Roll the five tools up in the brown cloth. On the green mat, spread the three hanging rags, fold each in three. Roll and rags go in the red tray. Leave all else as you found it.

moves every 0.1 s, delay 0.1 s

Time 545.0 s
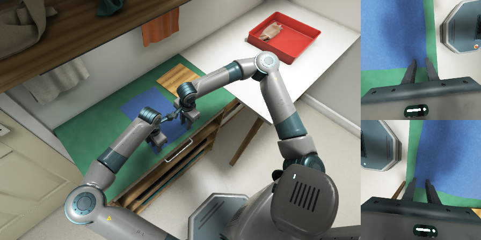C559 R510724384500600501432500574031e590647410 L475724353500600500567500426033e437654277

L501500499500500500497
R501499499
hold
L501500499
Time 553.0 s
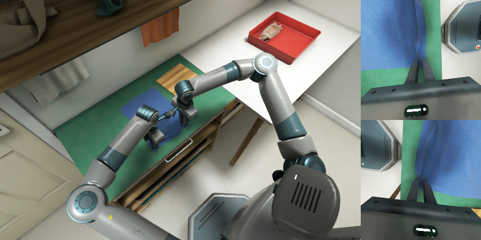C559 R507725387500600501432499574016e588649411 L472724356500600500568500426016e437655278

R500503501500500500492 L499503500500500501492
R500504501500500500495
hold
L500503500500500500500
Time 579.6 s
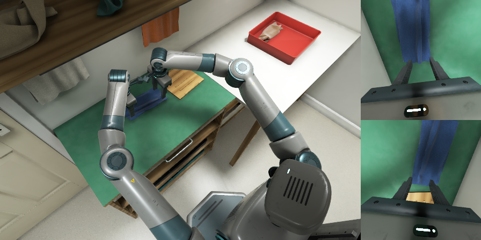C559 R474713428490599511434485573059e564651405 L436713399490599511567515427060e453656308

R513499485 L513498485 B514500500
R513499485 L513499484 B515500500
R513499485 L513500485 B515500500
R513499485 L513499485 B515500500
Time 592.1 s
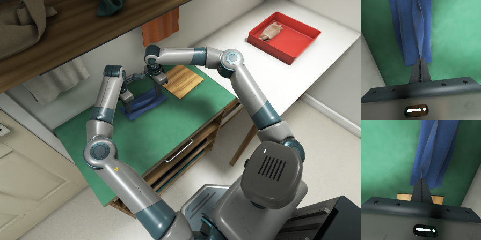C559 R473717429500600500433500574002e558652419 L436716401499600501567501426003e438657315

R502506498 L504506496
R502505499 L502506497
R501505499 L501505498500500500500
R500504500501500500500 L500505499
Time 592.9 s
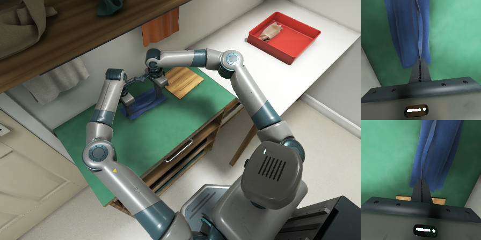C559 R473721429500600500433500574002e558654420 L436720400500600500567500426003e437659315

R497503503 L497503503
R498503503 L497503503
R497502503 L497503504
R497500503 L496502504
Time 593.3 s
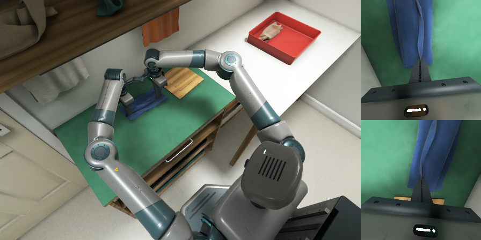C559 R472722430500600500433500574002e557655420 L435722401500600500567500426003e438660316

R497500504 L496501503
R497500504 L496501503
R497500503 L497501503
R498500502 L498501502
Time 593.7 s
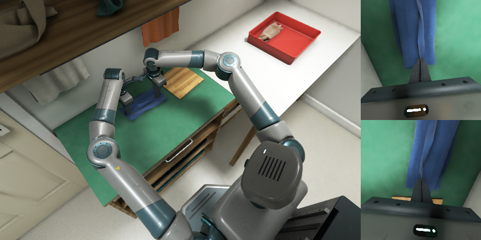C559 R471723432500600500433500574002e555656419 L433723403500600500567500426003e439661318

R499500501 L499500501
hold
hold
L500499499
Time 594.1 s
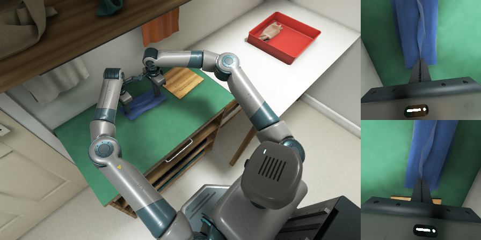C559 R470723433500600500433500574002e554656419 L433723404500600500567500426003e440662319

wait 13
R500501500 L501500499
R500502500 L501502499
L501503499
L500504499
R501502499 L500504499
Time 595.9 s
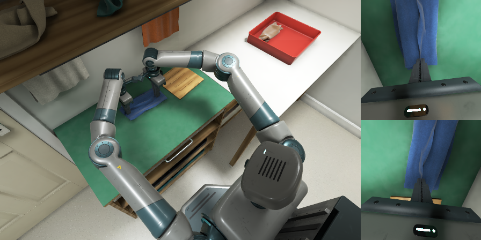C559 R470723433500600500433500574002e554656419 L433724404500600500567500426003e440662319

R501502499500500500510 L500504499500500500509
R502502499 L501503498
R502502498500500499511 L502502497500500500504
R502499497 L503502496
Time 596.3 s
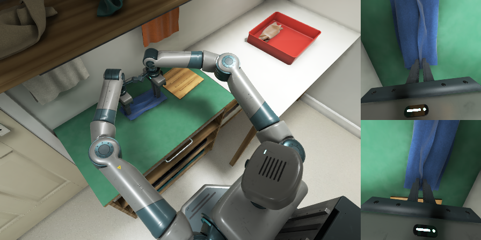C559 R470724433500600500433500574016e554657419 L433724404500600500567500426016e439662319

R503497496500500500505 L504502496500500500506
R503498496 L504502495
R503500496500500500505 L504502495500500500505
R503502496 L504502495
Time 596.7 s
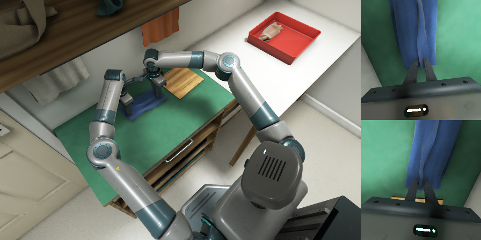C559 R471724432500600500433500574026e555656419 L434724403499600500567501426026e438662318

R503503496500500500505 L504502495500500500505
R503503496 L504502495
R503504496500500500505 L504503495499500499505
R503504496 L504502496
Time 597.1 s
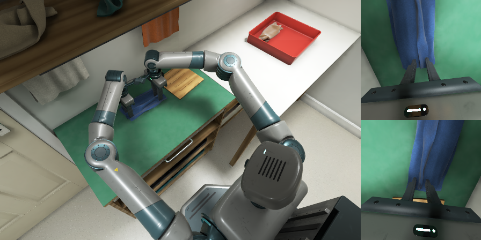C559 R472724431500600500433500574036e556656420 L434724402499600501567501426036e437662316

R503503496500500500505 L504503496499500499505
R504503496 L504503496
R504503496 L504503495
hold
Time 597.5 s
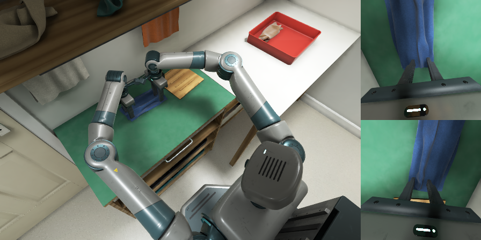C559 R472724430500600501433499574041e557656420 L435724401500600500567500426040e437662316

hold
hold
hold
R502502498499500499503 L502502497500500500503
R503501497499500499508 L502501497500500500508
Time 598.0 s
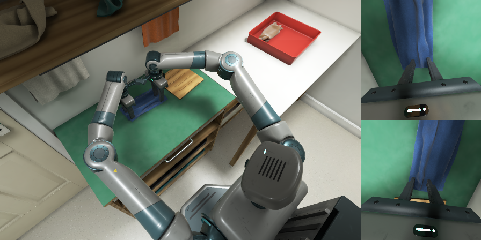C559 R473724430500600501433499574041e558656421 L436724401500600500567500426040e437662315

R503500497 L503500497
R503498496499500500505 L503498497499500500506
R503494496 L504494496
R503489495499500500504 L505489496500500500504
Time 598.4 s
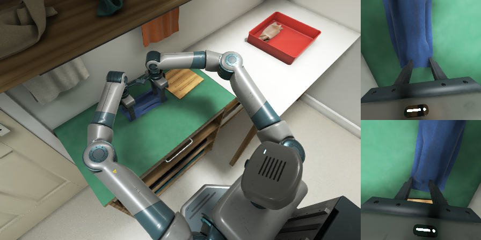C559 R473724429501600500433500574054e558656421 L436724400500600500567500426054e436662315

R503483495500500500500 L505484496
R502480495500500500505 L505481496500500500505
R502480495 L505480496
R502481496 L505481497
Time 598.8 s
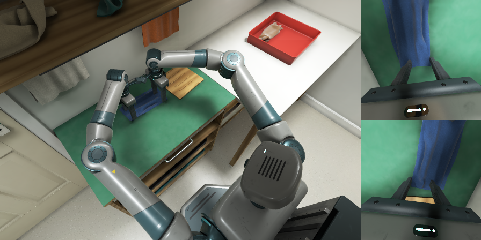C559 R474720428500600499433501574063e559654421 L438720399500600500567500426063e436659314

R502484496 L504484497
R502487497 L504488498
R501492497 L502492498
R501495498500500500503 L502496499500500500503
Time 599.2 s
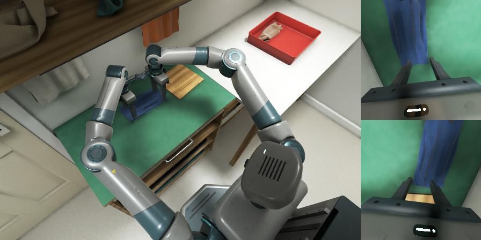C559 R475714427500600499433501574063e559651420 L439714398500600499567500426063e437657314

L501498499
R500499499
hold
hold
hold
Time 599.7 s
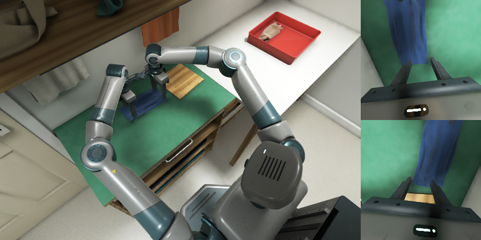C559 R475713426500600499433501574066e559651420 L439713398500600499567500426066e437656314

hold
R502502498501500501494 L501502498501500500494
R503505497502500501484e503499501 L503505497502500501484
R504509496503500502500 L505509495503500502500
R504512495504500503492 L506512495504500503492e491504490
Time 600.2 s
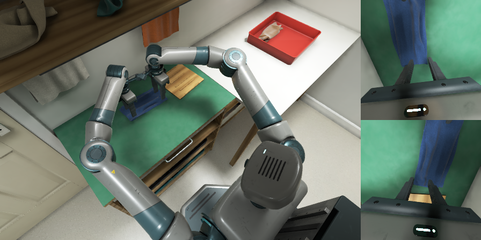C559 R475714426500600500433500574050e560651420 L439714398500600500567500426050e436656313

R504514496504500504500 L506514495504500503500e492504492
R504514496503500503500 L505514496503500503500
R503512497502500502500 L504512497
R501510498 L502510498
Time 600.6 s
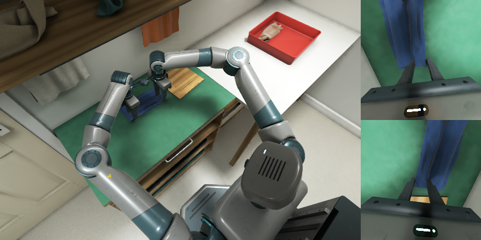C559 R476719425496600505433494574042e564651422 L441719397496600504567506426042e433657309

R501508499 L501508499
R500508499 L501508499
R500506500 L501506499
R500505500 L500505499
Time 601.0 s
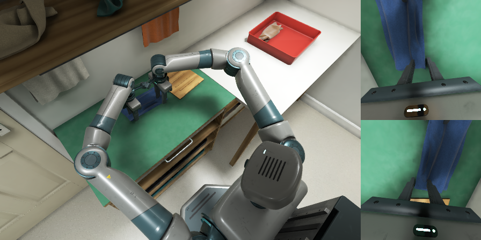C559 R476722424496600505433493574042e564653423 L442722397495600505567507426042e432659309

L500502499501500500500
L500501499
hold
hold
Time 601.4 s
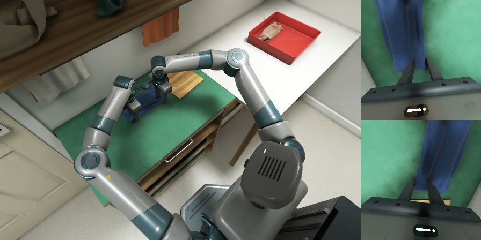C559 R476724425496600505433493574042e564654423 L442724397495600506567507426042e432660309

R501500499
R501501499 L500500499
R501502499 L500501499
R500502499 L500502499
R500502499 L501503499
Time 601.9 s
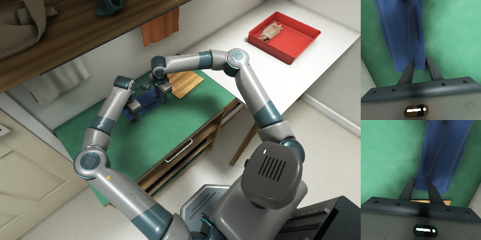C559 R476724425495600505433493574042e564654423 L442724397495600506567507426042e432660308

R500503499
R500502500500500500496 L500503500500500500496
R499502501 L499502501
R498502502500500500495 L498502502500500500495
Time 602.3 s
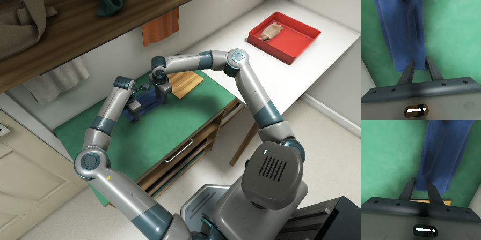C559 R476725425496600505433493574038e564654423 L442724397495600506567507426038e432660309

R498502502 L498502502
R498502502501500500496 L498502502500500500496
R497502503 L497502502
R497502503500500501495 L498502502500500500496
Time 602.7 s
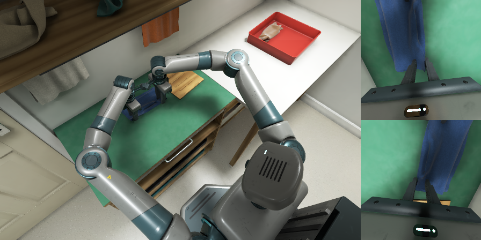C559 R476725425496600505433493574029e564655423 L441724397495600505567507426029e432661309

R497502503500500501500 L497501503
R498502502500500500496 L498502502500500500495
R498502502 L498502502
R499502502 L498502502
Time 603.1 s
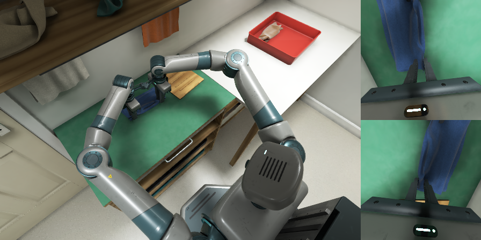C559 R475725426495600505433493574020e563655423 L440724398495600505567507426020e433661310

hold
hold
L499502500
hold
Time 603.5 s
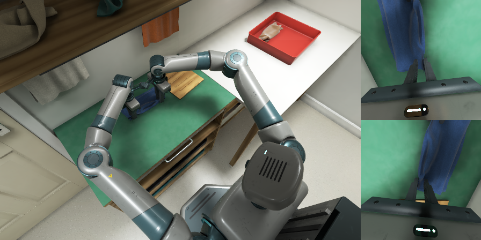C559 R474725426496600505433493574020e562655423 L440724398495600505567507426020e433661311

hold
R498502502500500500490 L498502501500500500490
R497502503500500500490 L497502503500500500490
R497503504500500500495 L496502503500500500495
R497503504500500500495 L496502503500500500495
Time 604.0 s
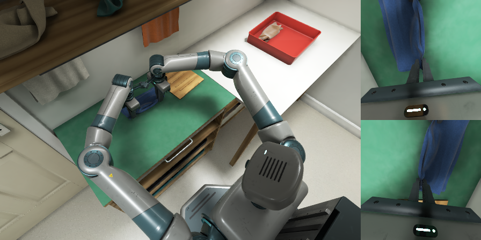C559 R474724427495600505433493574004e562655422 L440724399496600505567507426007e433661311

hold
hold
hold
hold
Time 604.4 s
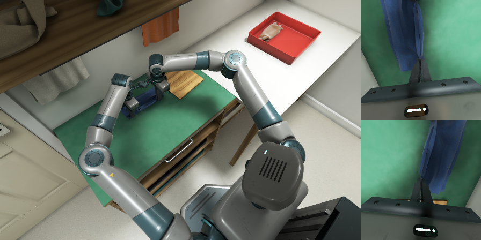C559 R473724428496600505433494574004e561656422 L439724400496600505567507426004e434661312

hold
R499501502 L499501501
R499500502 L499500501
R499498502 L499498501
R499495501 L499495501
R499493501 L499493501
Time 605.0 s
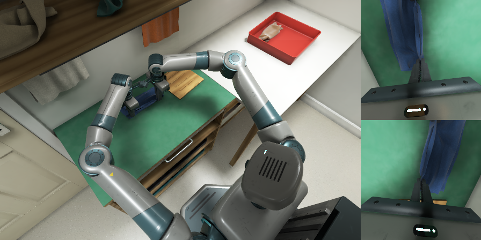C559 R473724428496600505433494574004e561656422 L438724400496600505567507426004e434661312

R499491501 L499491501
R498489502 L498489502
R497487503 L497487503
R497486503 L497486504
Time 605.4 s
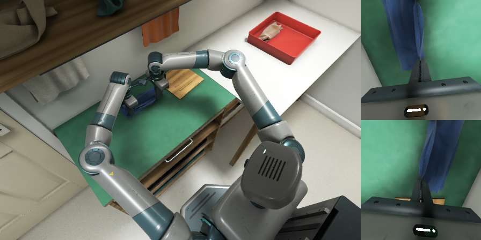C559 R472722429496600505433493574003e561655422 L438722401496600505567507426004e434660312

R497486504 L497486504
R497486504 L497486504
R496486504 L496487503
R496488503 L496488503
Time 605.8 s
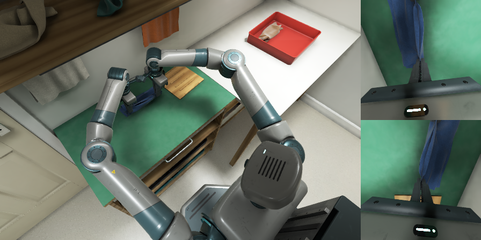C559 R471717431496600505433494574003e559653420 L436717403496600505567507426004e436658314

R497490502 L497491502
R499494501501500500500 L499494501
hold
hold
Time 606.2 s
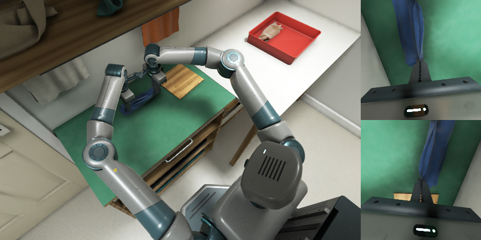C559 R470714432496600505433493574003e558652419 L435714404496600505567507426004e438657315

hold
R500495500 L500494499
R498490500500500501500e496495496 L499489499501500501500
R497482500 L498483499
